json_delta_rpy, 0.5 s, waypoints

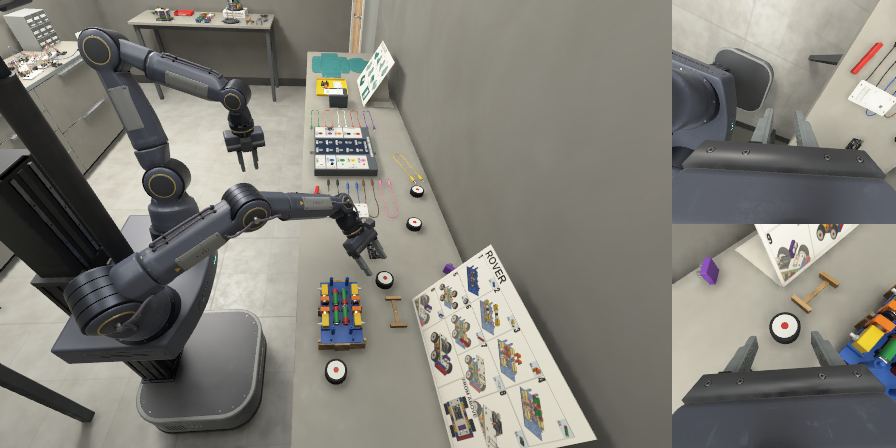R 687 32 63, 53 -46 -71, -65 -76 0, 77. L 290 275 273, 0 0 -100, 95 32 0, 30. Base. Camera 488 -560 853, 7 70 -71, 100 -6 4

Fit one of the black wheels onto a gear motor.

{"right": {"position": {"x": 30.1, "y": -28.8, "z": -42.5}}, "left": {"position": {"x": 0.0, "y": 0.1, "z": -0.1}, "rotation": {"roll": 0.1, "pitch": 0.0, "yaw": 0.0}}}
